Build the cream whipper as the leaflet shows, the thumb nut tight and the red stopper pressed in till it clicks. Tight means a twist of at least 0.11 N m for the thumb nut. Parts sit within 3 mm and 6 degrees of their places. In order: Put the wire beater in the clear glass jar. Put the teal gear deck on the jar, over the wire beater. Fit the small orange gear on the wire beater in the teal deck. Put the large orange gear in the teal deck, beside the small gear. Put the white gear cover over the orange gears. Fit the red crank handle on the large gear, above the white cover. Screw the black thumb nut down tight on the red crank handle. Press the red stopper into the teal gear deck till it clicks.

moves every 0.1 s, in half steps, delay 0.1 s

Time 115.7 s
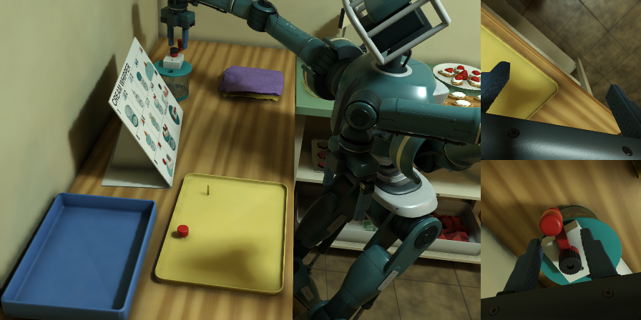C535 R455685685500600500592500460044e525644660 L564669462500600500540500408110e635610437

R510502525500484500460
R503500508500494500460
R500500500500500500467
hold
hold
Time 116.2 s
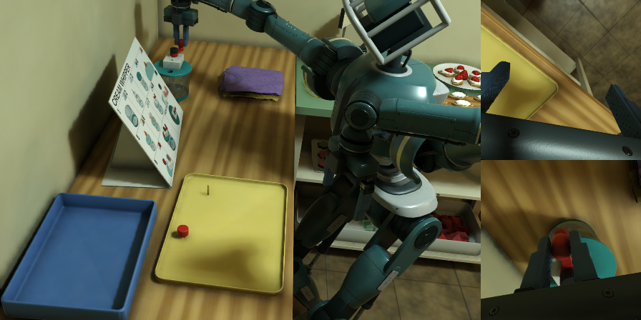C535 R457685689500600499595499469020e524644659 L564669462500600500540500408110e635610437

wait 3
R494500502500492500500
R490500503500484500500
R488500503500478500500
R488500503500476500500
R490500501500478500500
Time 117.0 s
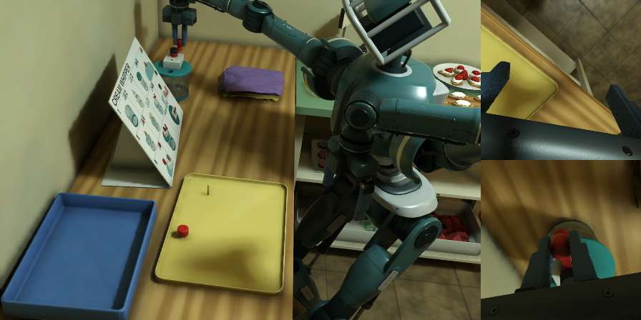C535 R455685690501600499598499481020e519643654 L564669462500600500540500408110e635610437

R492500501500482500516e458506453
R494502500500488500500e462510451
hold
hold
R502500502500500500500
